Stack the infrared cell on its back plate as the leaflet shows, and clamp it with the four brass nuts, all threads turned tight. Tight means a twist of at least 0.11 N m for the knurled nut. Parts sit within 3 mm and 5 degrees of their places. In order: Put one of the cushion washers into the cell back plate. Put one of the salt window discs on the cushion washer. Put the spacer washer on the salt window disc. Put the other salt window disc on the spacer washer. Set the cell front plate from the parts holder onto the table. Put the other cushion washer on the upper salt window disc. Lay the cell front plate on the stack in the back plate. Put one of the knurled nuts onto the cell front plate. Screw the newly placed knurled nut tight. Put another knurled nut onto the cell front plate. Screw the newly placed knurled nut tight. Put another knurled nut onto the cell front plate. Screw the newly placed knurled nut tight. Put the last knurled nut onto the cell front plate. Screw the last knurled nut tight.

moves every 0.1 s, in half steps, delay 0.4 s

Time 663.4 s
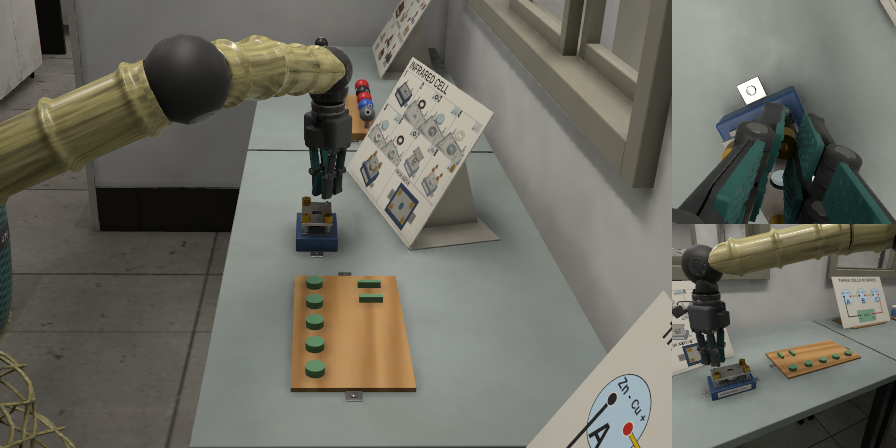C526 R497659627500600500577500436012e451576518

hold
R498502500
hold
hold
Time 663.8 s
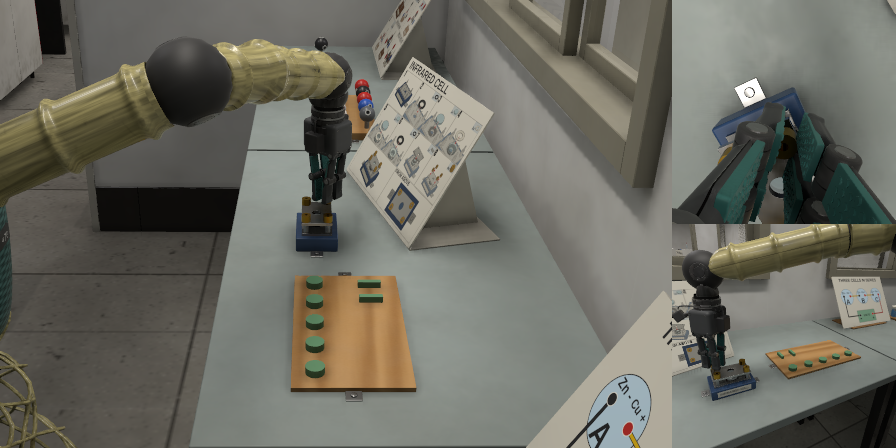C526 R497662627500600500577500436012e451577518

R498500500500510500500
R498500500500528500500
R498500502500558500500
R498500502500584500500e488476514
R498500502500596500500
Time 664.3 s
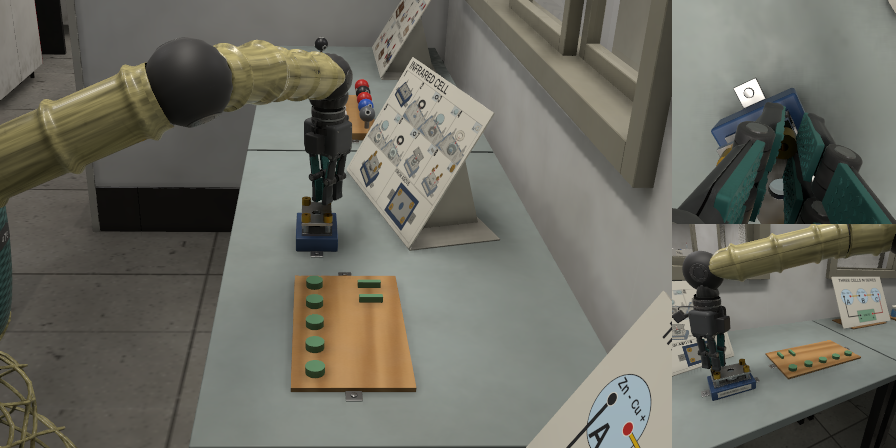C526 R497662627500600500576500435012e451577518

R498498502500598502500
R498498502500600502500
R498498502500600500500e479466523
R498498502500600500500
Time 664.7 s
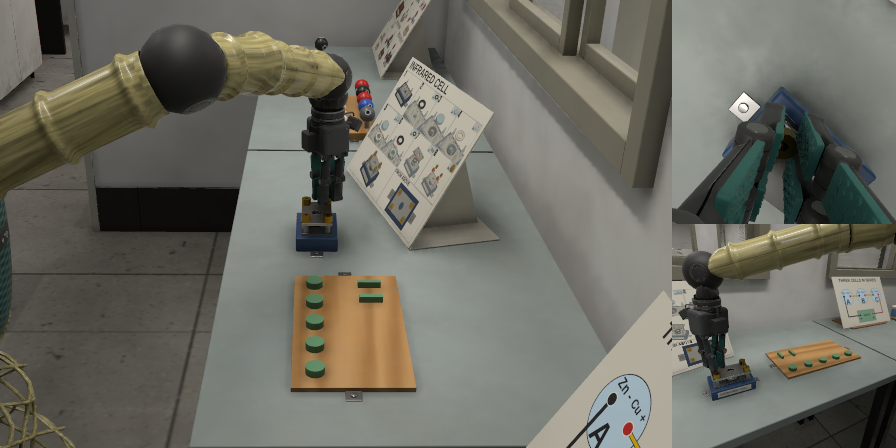C526 R497662627500600500546500411012e449573520

R498498502500600500500
R498498502500600500500
R498498502500598500500
R498498502500598500500e470468534
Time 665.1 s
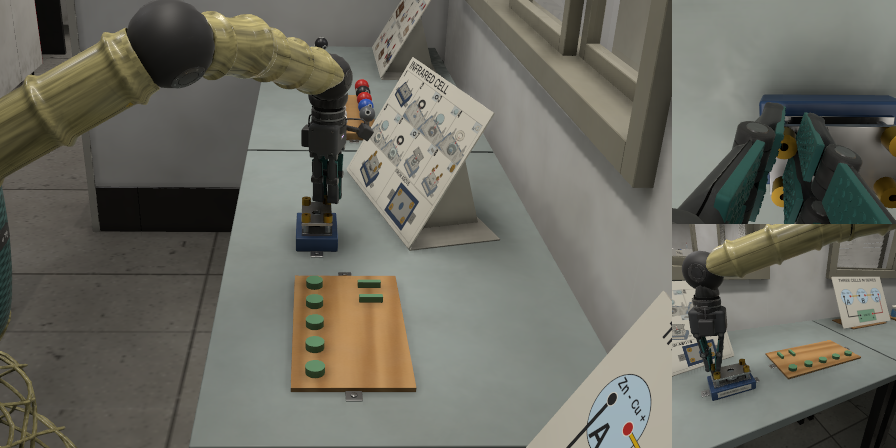C526 R497662626500600500465500406012e445566525

R498498502500594500500
R498498502500566500500
R498498502500536500510
R498498502500514500508
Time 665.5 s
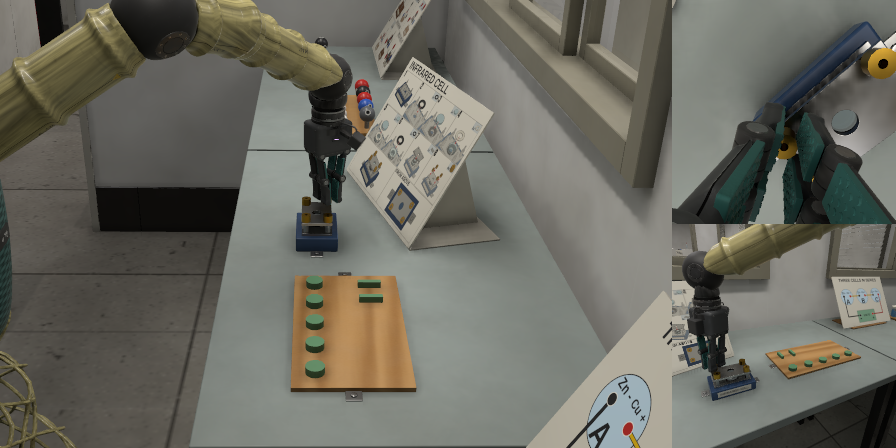C526 R497662626500600500411500455012e439558532

R498498502500502500500
R500500500
hold
hold
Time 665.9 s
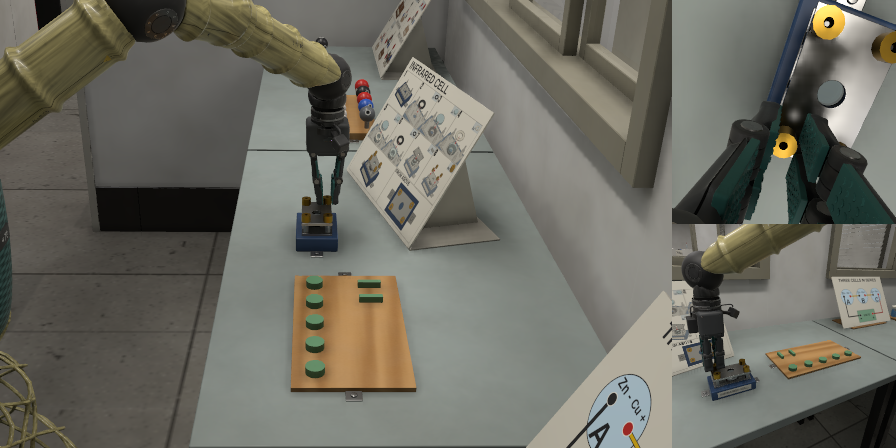C526 R497662627500600500400500494017e434553537

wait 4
R500500498
hold
hold
hold
R500500486
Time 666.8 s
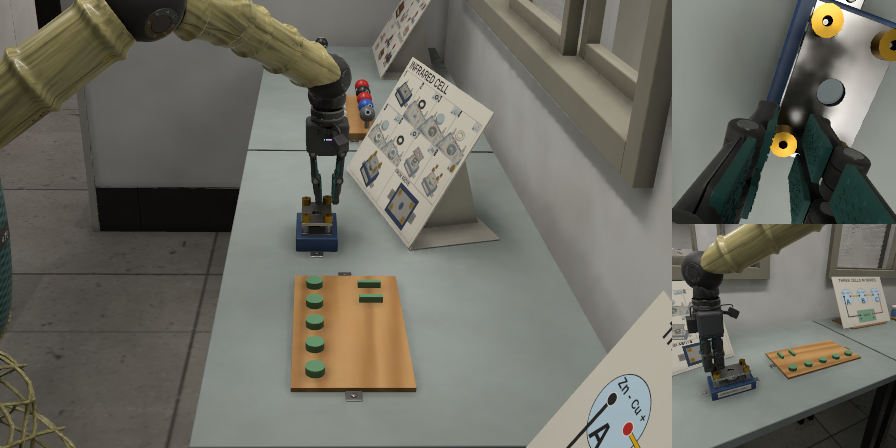C526 R497662627500600500400500495020e434553538

R501500472
R502500468
R501500476
R502502500
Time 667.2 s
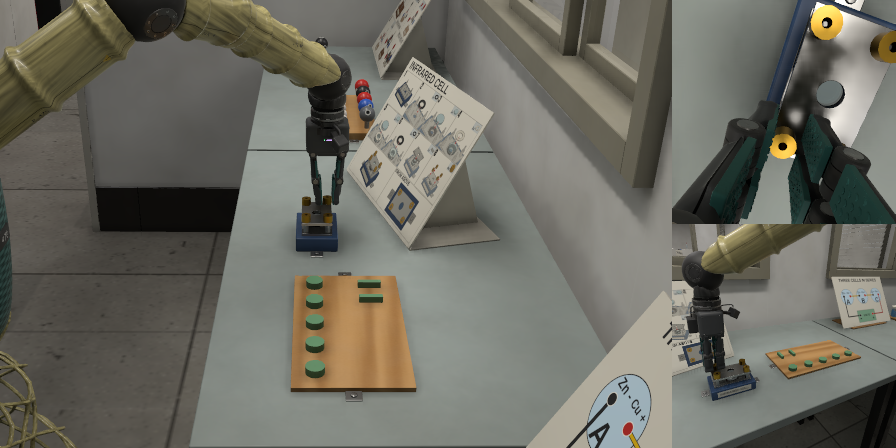C526 R497662626500600500400500495020e434553537

R505500522
R503500542
R498500553
R498500549e502516532
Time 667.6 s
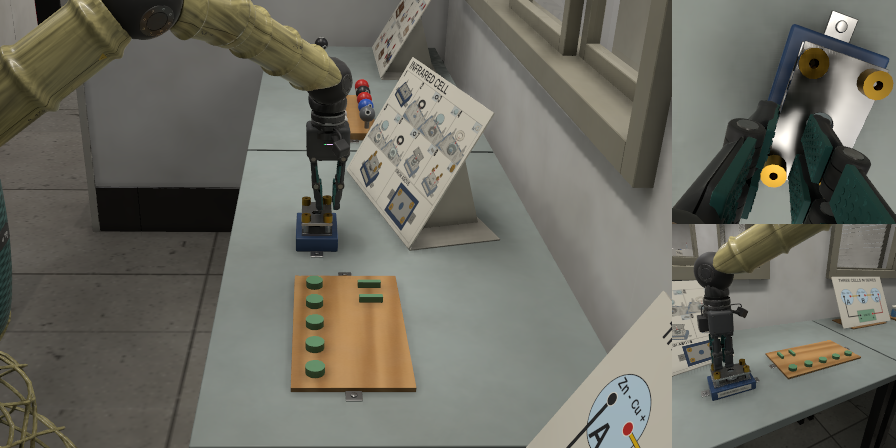C526 R497662621500600500400500495020e434552533

R492500535
R493500507
R492500481
R497498456
